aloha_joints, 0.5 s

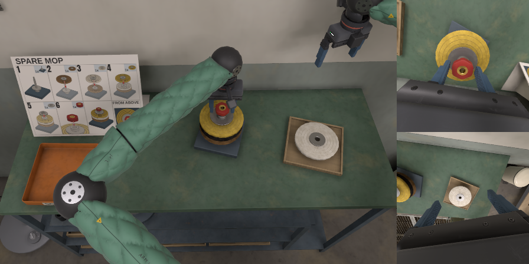R joints 132 51 -110 102 -63 98 -132, 715 -302 311, 0 0 -100, 0 -100 0, 110. L joints 103 32 -87 101 102 -97 -133, 751 50 172, 0 0 -100, 38 93 0, 57. Torso joints 454. Camera 196 329 1007, 50 -18 -85, -35 -94 -1
[1.799, 0.567, -1.519, 1.761, 1.789, -1.699, -2.317, 0.52, 2.304, 0.897, -1.923, 1.780, -1.097, 1.710, -2.305, 1.00, 0.454]

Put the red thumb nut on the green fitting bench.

[1.803, 0.566, -1.525, 1.760, 1.792, -1.698, -2.302, 0.32, 2.305, 0.896, -1.922, 1.779, -1.096, 1.711, -2.305, 1.00, 0.453]
